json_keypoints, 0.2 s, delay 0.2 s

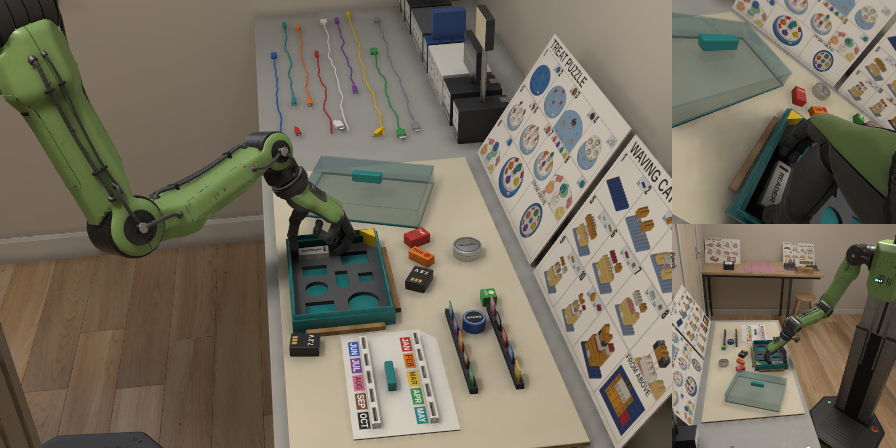R 456 -322 861, -13 10 -99, 74 -65 -16, 63, tips 14 6 124, 24 84 125, 6 84 125, -10 43 55. Base. Camera -444 -1300 1789, 58 60 -55, 69 -72 -5
{"arm": {"points": [471.7, -333.3, 979.3, 425.6, -295.0, 867.4, 487.2, -348.6, 854.2], "thumb": [14.3, 6.2, 123.6], "index": [23.8, 83.6, 124.8], "middle": [5.6, 84.2, 124.9], "ring": [-10.1, 43.1, 55.4]}, "base": [0.0, 0.0, 0.000]}

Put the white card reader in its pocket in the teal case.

{"arm": {"points": [470.8, -332.4, 990.5, 424.9, -295.1, 878.2, 486.3, -349.0, 865.6], "thumb": [15.0, 7.2, 124.4], "index": [23.9, 84.2, 125.8], "middle": [5.9, 83.2, 125.4], "ring": [-10.1, 40.6, 63.3]}}
